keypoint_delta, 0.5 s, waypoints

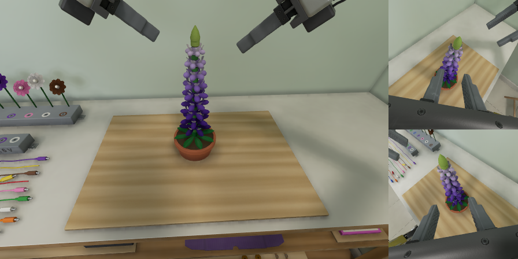R 102 105 359, -60 72 35, 51 0 86, 52. L -83 88 355, 62 67 41, 55 0 -84, 32. Base. Head -11 42. Camera 461, 0 67 74, 100 0 0

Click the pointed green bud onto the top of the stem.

done
